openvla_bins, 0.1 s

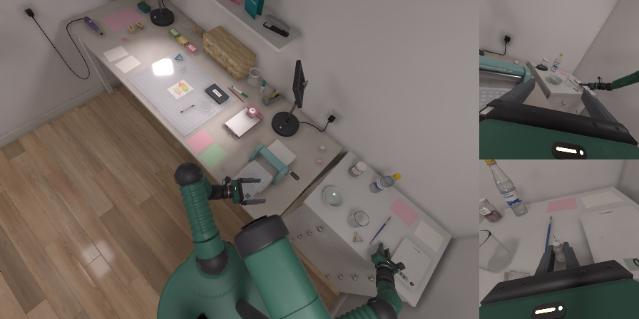R 764 468 1265, 46 -35 81, 78 60 -19, 23. L 104 155 1187, 98 -1 21, 14 76 -63, 110. Base. Camera 1290, 12 -42 -90

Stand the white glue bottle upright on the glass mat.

129 122 115 128 128 128 36 128 128 128 128 128 128 255 128 128 128
